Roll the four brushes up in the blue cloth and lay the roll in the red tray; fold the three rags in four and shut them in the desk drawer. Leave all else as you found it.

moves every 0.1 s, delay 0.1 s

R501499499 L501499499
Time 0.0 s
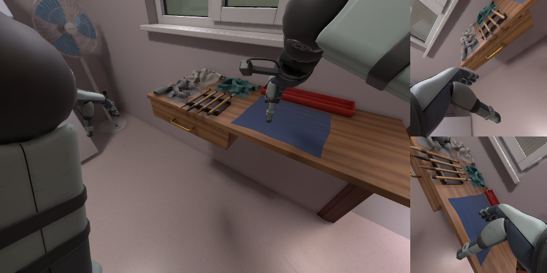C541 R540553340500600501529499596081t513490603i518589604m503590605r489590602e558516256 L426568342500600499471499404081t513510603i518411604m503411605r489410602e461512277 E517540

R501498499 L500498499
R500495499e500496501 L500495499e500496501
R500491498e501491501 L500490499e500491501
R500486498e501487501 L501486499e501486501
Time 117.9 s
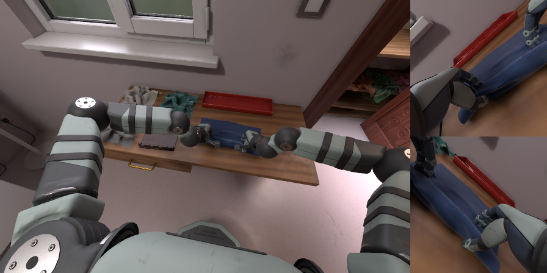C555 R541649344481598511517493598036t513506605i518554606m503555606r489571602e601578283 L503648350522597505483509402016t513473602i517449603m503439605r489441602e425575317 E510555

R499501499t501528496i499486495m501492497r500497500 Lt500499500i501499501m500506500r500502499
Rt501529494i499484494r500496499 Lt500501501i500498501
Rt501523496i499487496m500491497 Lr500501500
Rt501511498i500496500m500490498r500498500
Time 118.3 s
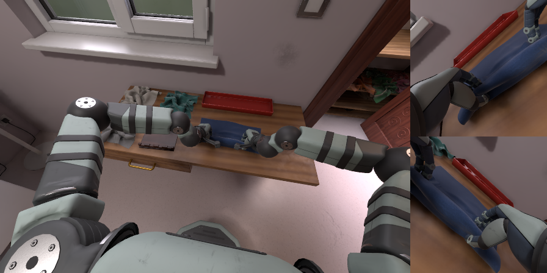C555 R541648345481598512518492598019t513518604i517544602m504556605r489567602e601577283 L503648350522597505483509402018t514474603i517447604m503439605r489442602e426575317 E510555

Rt500505500i500499501m500490499 Lt500498500i500501500m500507499
Rt500507499i500498500r500499500 Lt500497499
Rt500510498i500496499m500489498r500498500 Lt500495499i500502500m500507499r500501500
Rt500508499i500498500r500499500 Lt499498500i501500500
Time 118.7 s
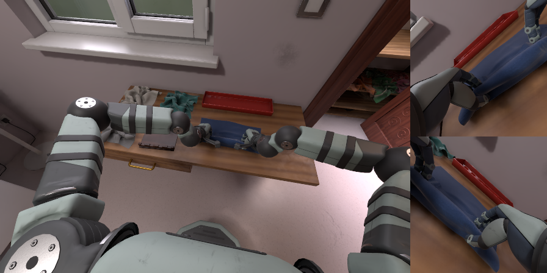C555 R541647345481598512518492598019t513517604i517543604m504555606r489566602e601577283 L503648350522597505483509402018t514474603i517447604m503439605r489443602e426575317 E510555

R500508497i500498500r500499500
Rt500509498i500497499r500499500
Rt500508499i500498500m500490498 Li499500500
Rt500506499i500499500
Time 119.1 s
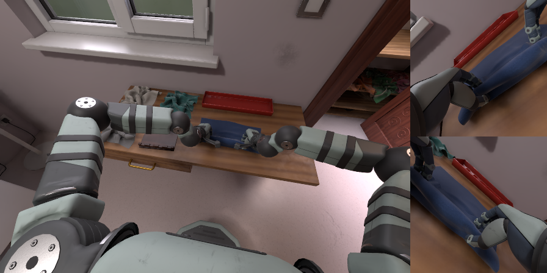C555 R541647345481598512518491598019t513517604i517542604m504554606r489564602e601577283 L503648350522597505483509402018t514474603i518447604m503439605r489443602e426575317 E510555

Rt500508499i500498500r500499500
Rt500507499
hold
Rm500490498
Rt500508499
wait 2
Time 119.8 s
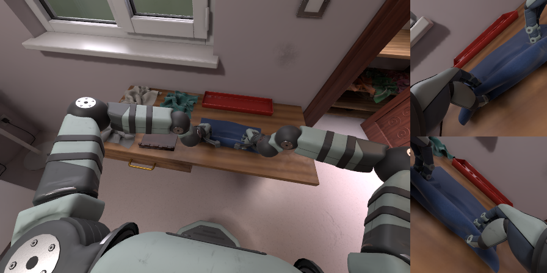C555 R541647345481597512518491598019t513516604i517542605m503553607r489563602e601577283 L503648350522597505483509402018t514474603i517447604m503439605r489443602e426575317 E510555

hold
hold
R500500500500500500500 L500500500500500500500
hold
